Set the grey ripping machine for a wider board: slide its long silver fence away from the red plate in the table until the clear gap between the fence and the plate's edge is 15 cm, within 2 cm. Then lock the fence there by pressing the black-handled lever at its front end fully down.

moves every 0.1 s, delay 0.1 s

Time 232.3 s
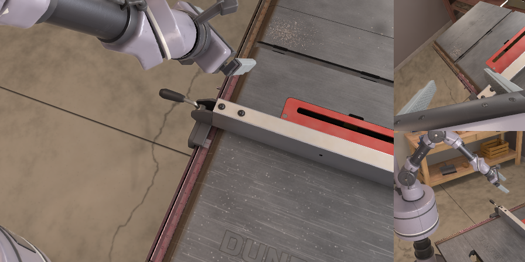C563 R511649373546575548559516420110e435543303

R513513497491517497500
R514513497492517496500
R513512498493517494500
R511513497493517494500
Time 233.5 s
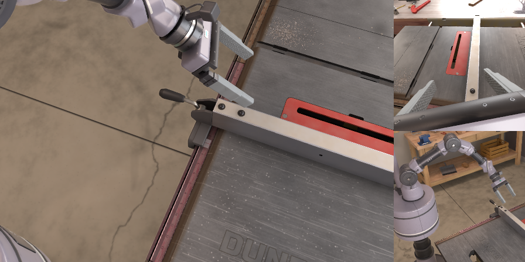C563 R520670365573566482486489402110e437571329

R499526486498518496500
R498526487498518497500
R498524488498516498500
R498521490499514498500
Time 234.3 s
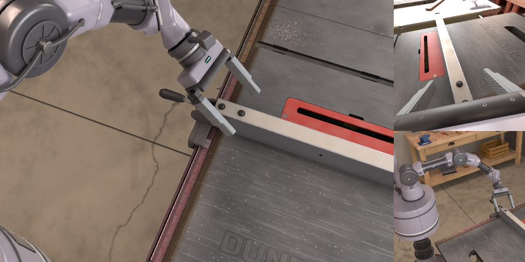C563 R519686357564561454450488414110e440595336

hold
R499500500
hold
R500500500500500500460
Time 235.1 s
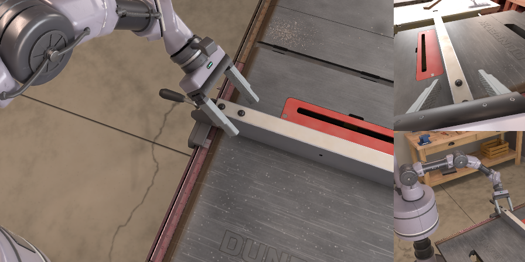C563 R520691356564561454449488415070e441600336

R502509498500500500460
R501504498500500500460
R499501496500500500460
R497501492500501500490
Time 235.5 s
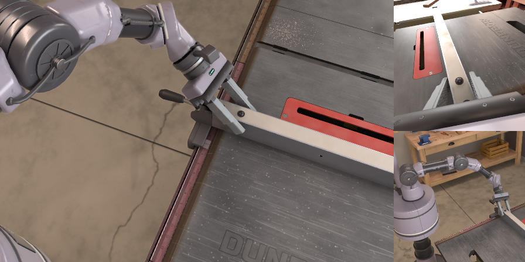C563 R521693355565562456451490413045e441601336

R493501483498503500490
R490501474498504501490
R486501464
R483501457
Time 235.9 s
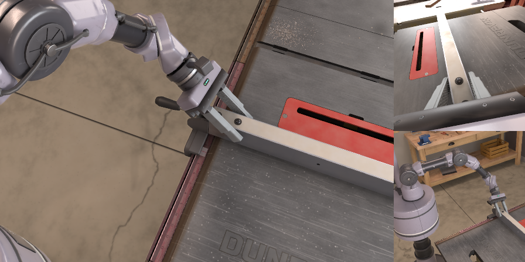C563 R518694347567562459454492412043e442590334

R482501454
R482501454
R483501458
R486501464
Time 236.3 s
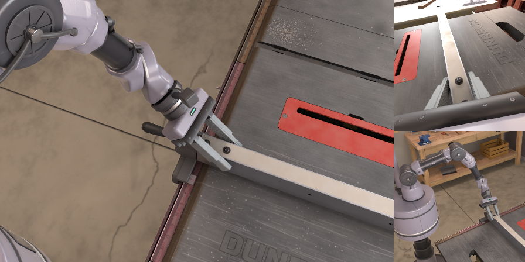C563 R511693331567562460454492412043e442580330

R489501472
R492501480
R495501487
R497501491496506501500
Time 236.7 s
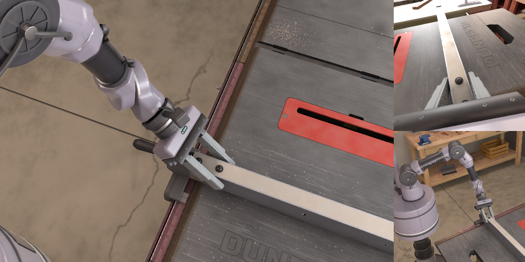C563 R508693324567562459454492412044e443578328

hold
hold
R499501495496506501520
R499500495
R498499495
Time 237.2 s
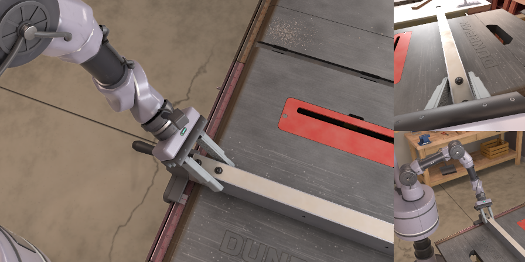C563 R508693324567562459453491412044e443578328

R497496498
R495493501
R490488504
R484484506500501501500
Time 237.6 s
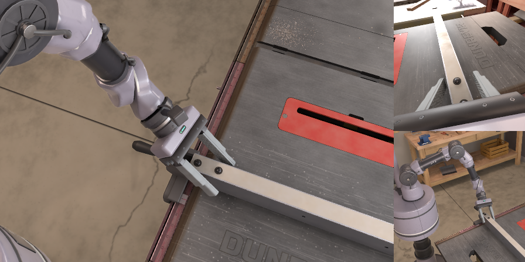C563 R506691323564561454450489414063e441576329

R477481510
R472481512500500501500
R474486511
R481492508
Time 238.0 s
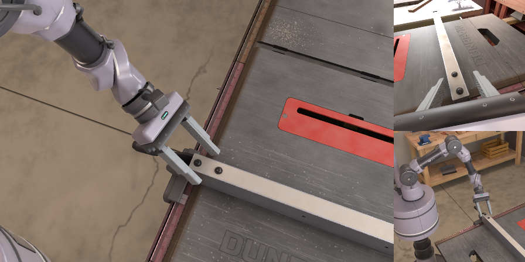C563 R496683328564562455450489414063e433569330

R491497505
R497500501
hold
R500500500
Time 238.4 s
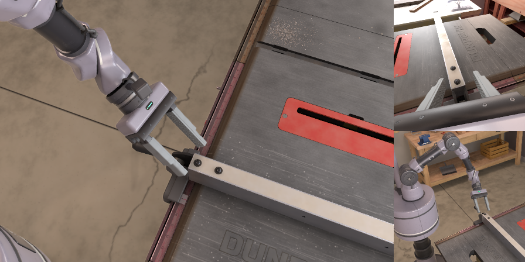C563 R492682329564562454450488414063e431568331

R499500501500500501460
R495499503500499501460
R489498505499499501460
R479498509498498502500
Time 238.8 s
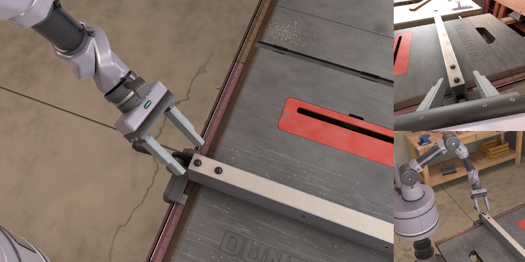C563 R490682331563563454451487414063e429567332

R470498514497496503500
R466500516496495504500
R466504516496495505460
R470509514496496505462
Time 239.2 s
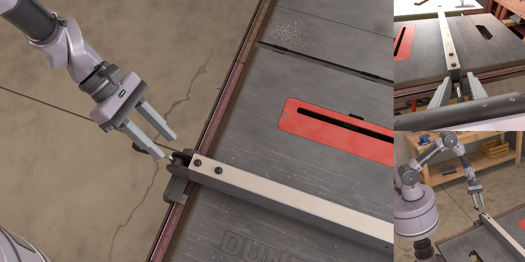C563 R476682337563563456458480412023e420567336

R474512512496496504500
R479515510496495504500
R484517507497496504500
R490519504498498503500
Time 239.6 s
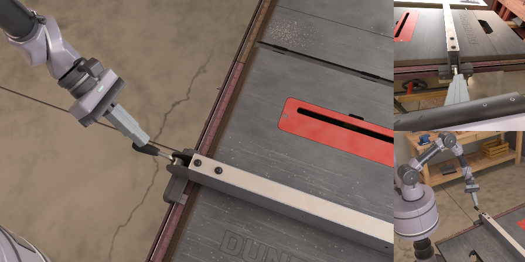C563 R466688341563564456465473410000e414572341

R493521503
R495524502500500500500
R497527501
R500529500
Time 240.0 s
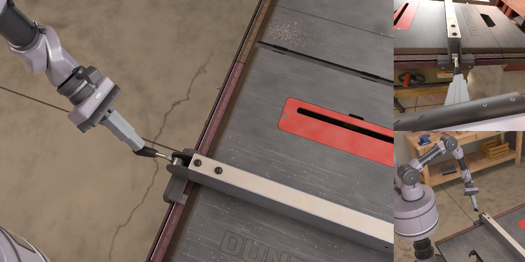C563 R464698342563564456465472411000e413580344

R504530498
R507529497500500500500
R510528495
R512524494
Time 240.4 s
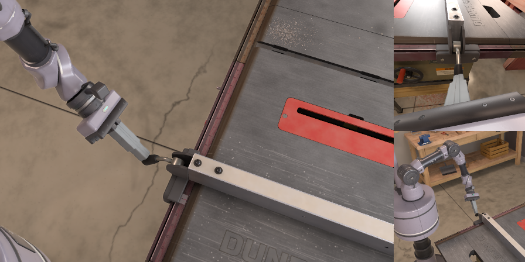C563 R467710342563563455465472411000e416592347

R512519494
R510514495
R507508496500500500500
R504503499
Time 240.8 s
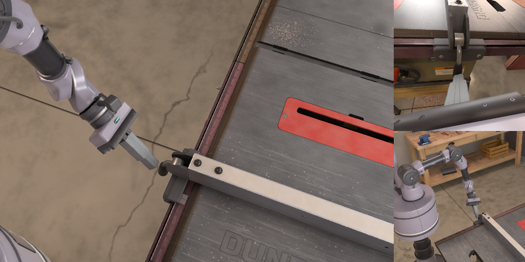C563 R471716339563563455465471411000e419597346

hold
hold
hold
R495498502500500500540
R490495504500500500540
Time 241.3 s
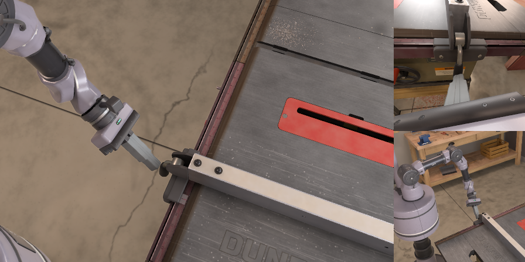C563 R470716340563563455465472411000e419597347

R484489507500500500540
R479483508500500500540
R479479508500500500540
R482478507500501500540
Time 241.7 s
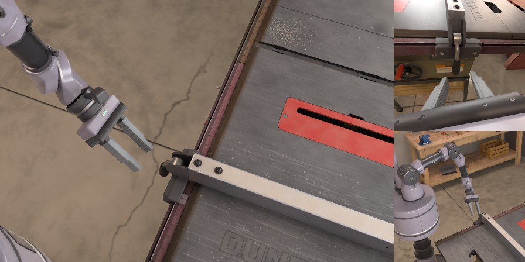C563 R462709343564563456466472410071e412591348

R487483505500501500539
R492489503
R497495501
hold
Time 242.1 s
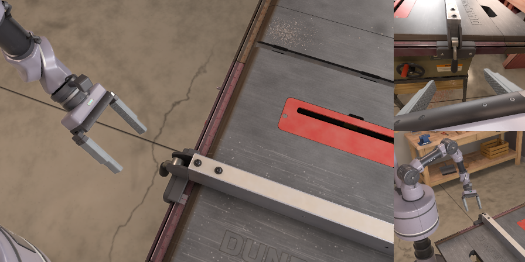C563 R458704345563563456465472410110e409586347

hold
hold
hold
hold
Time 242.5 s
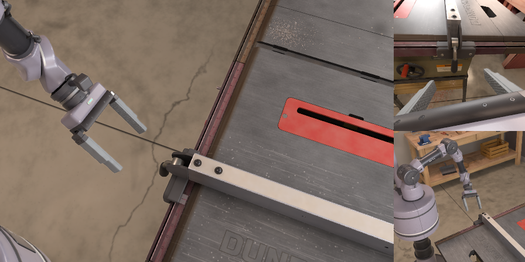C563 R458704345563563456465472410110e409586347

hold
hold
hold
hold
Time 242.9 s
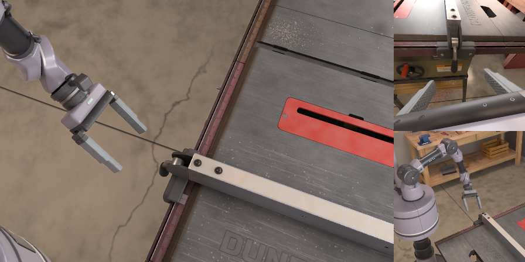C563 R458704345563563456465472411110e409586347

done
